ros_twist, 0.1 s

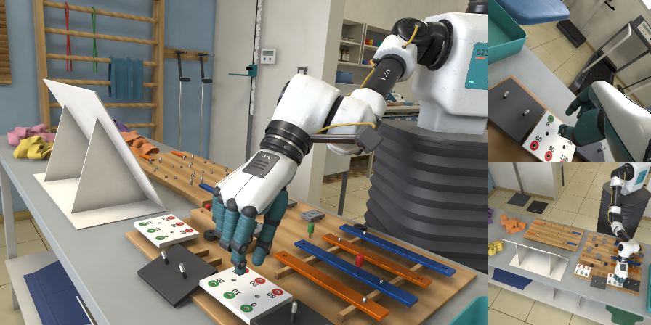R 588 -567 88, 1 -5 -100, 77 -63 4, 8, tips 15 31 125, 15 64 126, 6 44 75, -10 40 66, -21 39 59. Base. Camera 995 -584 315, -97 0 -24, -1 100 7

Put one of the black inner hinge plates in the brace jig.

twist: {linear: {x: -0.131, y: -0.184, z: 0.003}, angular: {x: 0.09, y: 0.04, z: -0.24}}
gripper: {position: 0.008}
thumb: {thumb_x: 0.000, thumb_y: 0.000, thumb_z: 0.000}
index: {index_x: 0.000, index_y: 0.000, index_z: 0.000}
middle: {middle_x: 0.000, middle_y: 0.000, middle_z: 0.000}
ring: {ring_x: 0.000, ring_y: 0.000, ring_z: 0.000}
little: {little_x: 0.000, little_y: 0.000, little_z: 0.000}
cmd_vel: {linear: {x: 0.000, y: 0.000}, angular: {z: 0.00}}
